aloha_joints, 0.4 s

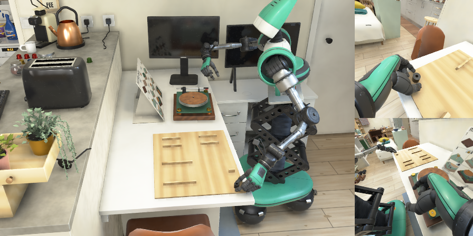R joints 67 55 -60 101 125 -74 -16, 402 -93 182, -62 30 -72, 40 92 3, 26, tips 15 18 124, 15 76 125, 6 43 74, -10 40 66, -21 39 60. L joints -31 20 66 91 61 -35 40, 201 741 22, 72 1 -70, 1 -100 0, 21, tips 16 -22 125, 15 -73 126, 6 -44 74, -10 -40 66, -21 -39 60. Torso joints 206. Base. Camera 199 1944 1034, 19 -85 -49, -98 -21 -2
[-0.543, 0.353, 1.147, 1.595, 1.064, -0.603, 0.699, 0.22, 0.016, -0.022, 0.125, 0.015, -0.073, 0.126, 0.006, -0.044, 0.074, -0.010, -0.040, 0.066, -0.021, -0.039, 0.060, 1.168, 0.953, -1.055, 1.770, 2.176, -1.294, -0.277, 0.27, 0.015, 0.018, 0.124, 0.015, 0.076, 0.125, 0.006, 0.043, 0.074, -0.010, 0.040, 0.066, -0.021, 0.039, 0.060, 0.206, 0.000, 0.000, 0.000]

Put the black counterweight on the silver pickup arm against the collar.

[-0.542, 0.353, 1.147, 1.594, 1.064, -0.603, 0.699, 0.10, 0.015, -0.031, 0.124, 0.015, -0.063, 0.125, 0.006, -0.044, 0.074, -0.010, -0.040, 0.066, -0.021, -0.039, 0.060, 1.168, 0.953, -1.055, 1.769, 2.176, -1.295, -0.277, 0.27, 0.016, 0.019, 0.124, 0.015, 0.076, 0.125, 0.006, 0.044, 0.073, -0.010, 0.040, 0.066, -0.022, 0.039, 0.059, 0.206, 0.000, 0.000, 0.000]
